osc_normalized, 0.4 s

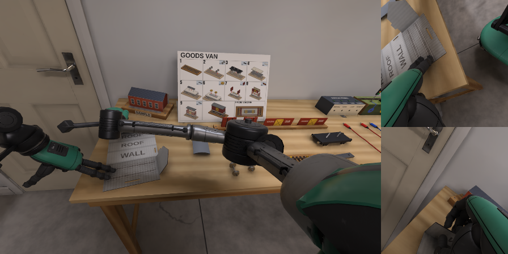R 659 -46 39, 36 2 -93, 91 -22 35, 4, tips 18 31 107, 20 56 101, 6 44 74, -10 40 66, -21 39 59. L 510 112 12, 7 32 -95, 16 93 32, 96, tips 17 30 115, 29 -150 88, 6 -165 85, -8 -30 78, -19 -32 73. Base. Camera 134 -44 435, 65 -43 -63, -50 -87 7

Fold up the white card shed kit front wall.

[0.027, -0.007, 0.008, -0.017, -0.022, -0.015, 1.00, 0.002, 0.033, 0.006, 0.003, -0.015, 0.003, 0.000, 0.000, 0.000, 0.000, 0.000, 0.000, 0.000, 0.000, 0.000, -0.002, -0.001, -0.006, 0.000, 0.000, 0.000, -1.00, 0.000, 0.000, 0.000, -0.036, 0.011, 0.023, -0.041, 0.002, 0.004, 0.000, 0.000, 0.000, 0.000, 0.000, 0.000, 0.000, 0.000, 0.000]
